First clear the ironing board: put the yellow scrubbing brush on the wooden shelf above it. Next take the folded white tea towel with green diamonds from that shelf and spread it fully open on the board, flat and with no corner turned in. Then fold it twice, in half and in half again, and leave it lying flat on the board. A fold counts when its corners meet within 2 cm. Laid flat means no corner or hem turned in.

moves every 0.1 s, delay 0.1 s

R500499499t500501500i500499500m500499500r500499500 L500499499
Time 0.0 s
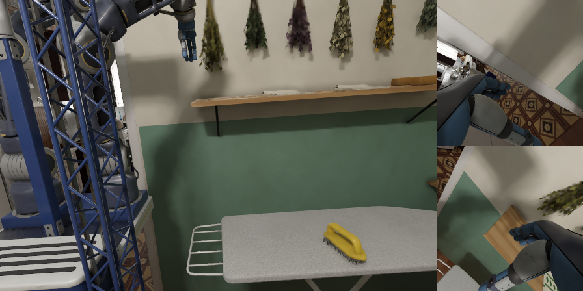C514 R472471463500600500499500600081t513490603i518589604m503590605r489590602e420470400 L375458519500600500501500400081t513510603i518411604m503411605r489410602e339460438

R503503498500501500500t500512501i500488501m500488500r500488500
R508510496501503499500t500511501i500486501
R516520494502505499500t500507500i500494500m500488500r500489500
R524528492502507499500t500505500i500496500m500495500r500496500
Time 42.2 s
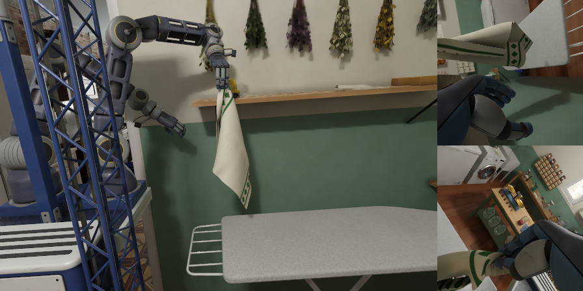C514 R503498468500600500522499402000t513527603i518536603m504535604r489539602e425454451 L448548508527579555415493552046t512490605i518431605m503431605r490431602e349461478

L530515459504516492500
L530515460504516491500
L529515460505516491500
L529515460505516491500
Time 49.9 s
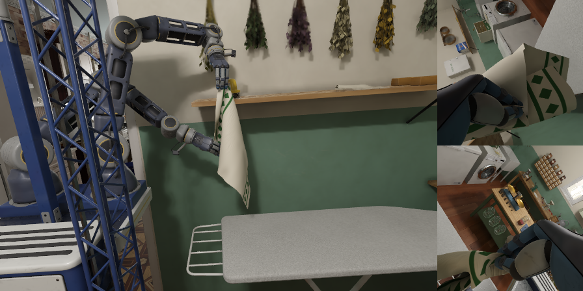C514 R502498468500600500522499402000t513527603i518537603m504535604r489539602e424454451 L492563480567557548442499581000t513464604i518459605m503460606r490461603e382489496

hold
hold
hold
hold
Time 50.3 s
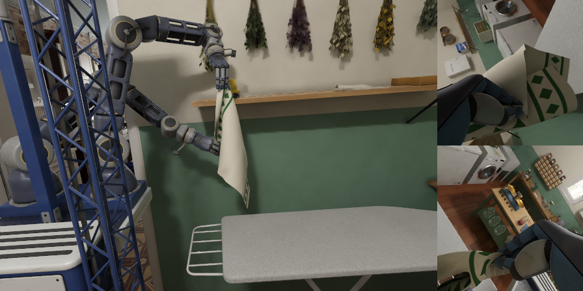C514 R502498468500600500522499402000t513527603i518537603m504535604r489539602e424454451 L492563480567557548442499581000t513464604i518459605m503460606r490461603e382489496

R503501492503501500500 L495494499
R507504485505502501500 L490488499499501500500
R512506477507502502500 L484481498499503501500
R516509472509502502500 L480477499500503501500
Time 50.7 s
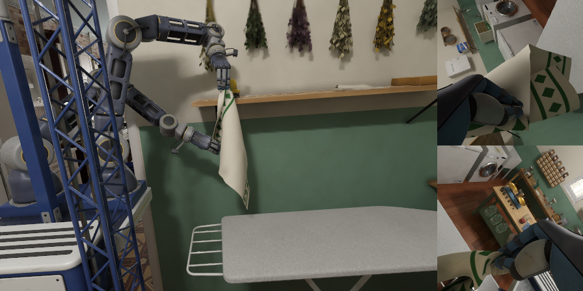C514 R504499466500600503521503402000t513527603i518537603m504535604r489539602e425454451 L490561480567557547442500582000t513464604i518459605m503460606r490461603e379487496

R517511469511503502500e510501489 L478474498500503501500
R517513469511503502500e511502488 L479472498499503501500
R515515470510503502500 L481470497499504501500
R513517472510503502500 L483469496499504501500
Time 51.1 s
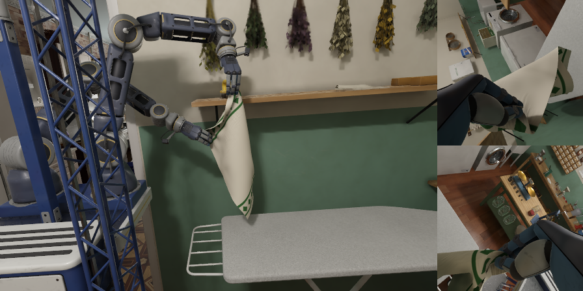C514 R513505453496598520516520403000t513527603i518537604m504535604r489539602e430455446 L480548479568559543447500585000t512464604i518459605m503460606r490461603e365478496

R511518473510503501500 L486467495499503501500
R509520474510503501500 L488465494500503500500
R506521478510503502500 L490465494500503500500
R504521482509503502500 L492465494499503501500
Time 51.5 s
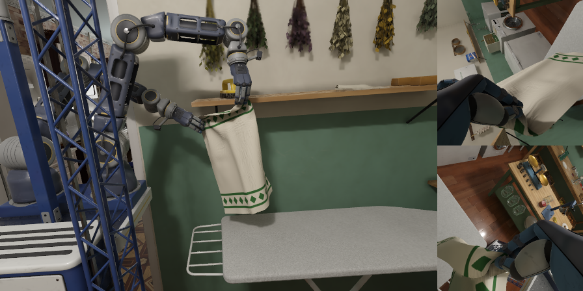C514 R518514442494594535511535407000t513528603i518537604m504535604r489539602e435456442 L475534477570560539451500587000t512464604i518459605m503460606r490461603e356472493

R502520487509502502500 L494464494499503501500
R499519492509502501500 L496464494500503501500
R497518497509503501500 L498463495500503500500e492490488
R495516501508503502500 L499463497499502500500r500502499
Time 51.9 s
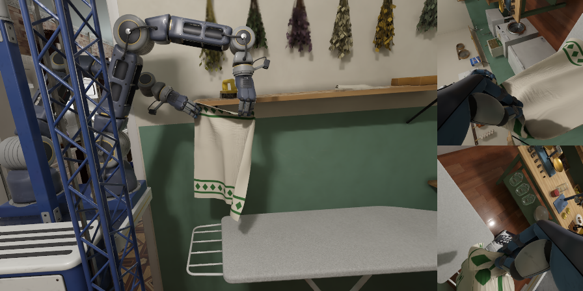C514 R519522439493589546507546412000t513528603i518537604m504535604r489539602e437457440 L473521475570561536455499589000t512464604i518459605m503460606r489460603e352468489

R493516505508502502500 L501463498499502500500r502508496
R492516507508502501500 L502463498499502500500m502513492
R492515509508503501500 L503462498499502500500
R492515509507503501500 L503462499499502499500r501509495
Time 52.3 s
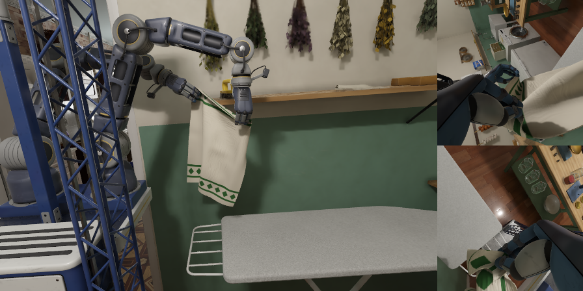C514 R516529442492582557502558418000t513528603i518537604m504535604r489539602e437457439 L474506474571563533458499591000t512463604i518459605m503460606r490458604e351464484

R494514506505502501500 L502467500499502498500r501509495
R496511503503502501500 L501474501t507465477r501510495
R499508500 L499482502
R500506497500501500500 L498487502r501511494
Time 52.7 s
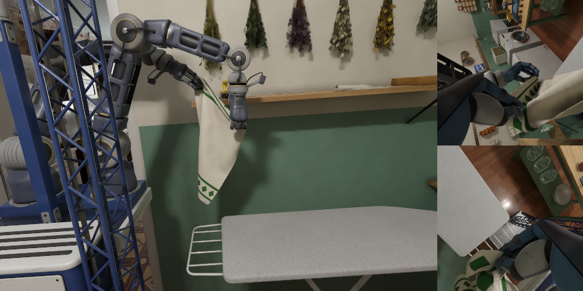C514 R512533447492575565499565424000t512527603i518537604m504534603r489539602e436457439 L476494472570565530462498592000t511462603i518460605m503458607r490454605e354463481

L498490503
hold
Lr500510495
hold
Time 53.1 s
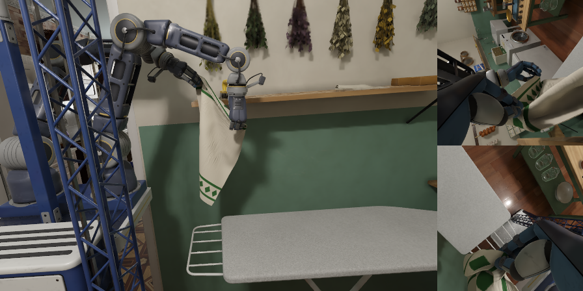C514 R512533447491575566499566425000t512527603i518537604m504534603r489539602e436457439 L476494473570565531462498592000t511462603i518460605m503457607r491454604e354463481

Lr500510495
hold
hold
Lr500510495
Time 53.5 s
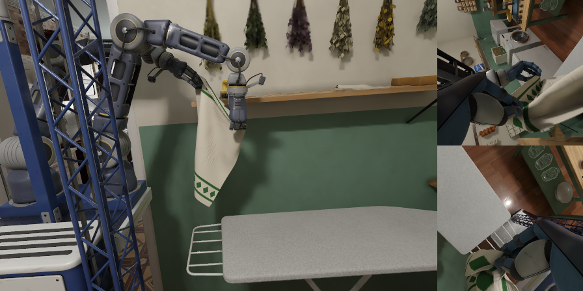C514 R512533447491575566499566425000t512527603i518537604m504534603r489539602e436457439 L476494473570565531462498592000t511462603i518460605m503457607r491453604e354463481

hold
hold
Lr499509495
hold
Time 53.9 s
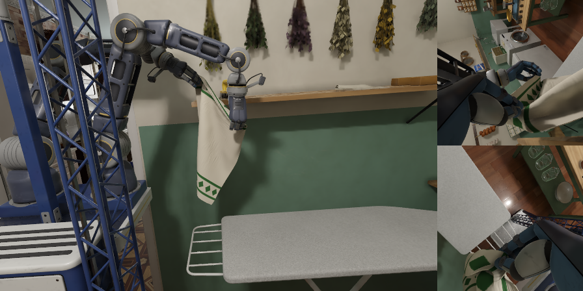C514 R512533447491575566499566425000t512527603i518537604m504534603r489539602e436457439 L476494473570564531462498592000t511462603i518460605m503457607r491453604e354463481

hold
hold
Lr499509496
hold
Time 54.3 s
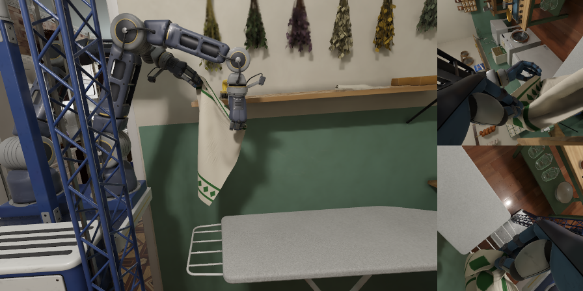C514 R512533447491575566499566425000t512527603i518537604m504534603r489539602e436457439 L476494473570564531462498592000t511462603i518460605m503457607r491452604e354463481

hold
hold
hold
hold
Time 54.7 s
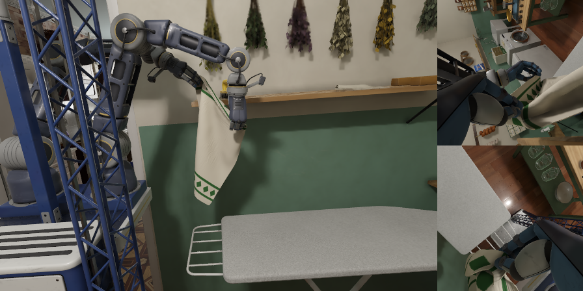C514 R512533447491575566499566425000t512527603i518537604m504534603r489539602e436457439 L476494473570564531462498592000t510462603i518460605m502456608r491452604e354463481

hold
hold
hold
hold
